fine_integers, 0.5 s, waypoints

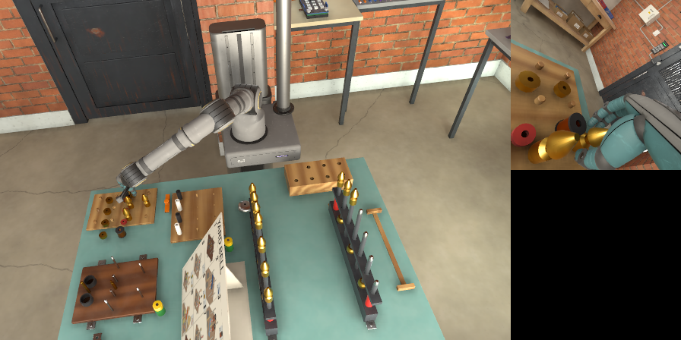R 275 -450 39, -14 3 -99, -76 -65 9, 33, tips 13 17 104, 20 62 105, 6 63 105. Base. Camera 1213 -54 1070, -68 4 -73, 11 99 -5
27450,-45000,3928,28135,-12994,-2132,3260,1293,1694,10411,1963,6156,10503,587,6272,10523,0,0,0

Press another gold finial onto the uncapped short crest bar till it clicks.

27422,-44926,3918,28138,-12946,-2095,1307,1298,2507,10414,1964,5417,10506,537,5436,10527,38,-64,6
